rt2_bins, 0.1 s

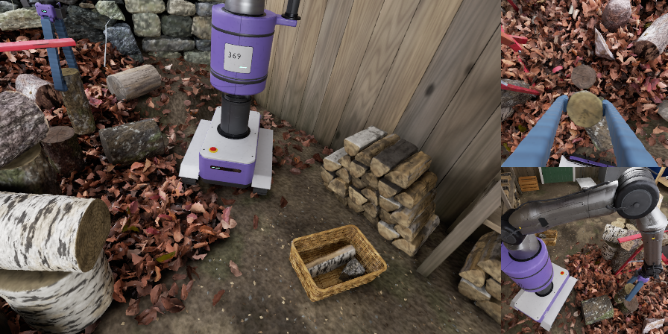R 246 -747 527, 0 -5 -100, -99 -13 0, 107. Camera 1382 108 1100, -78 1 -63, -8 99 12

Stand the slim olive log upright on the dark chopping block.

0 131 119 128 128 128 128 124
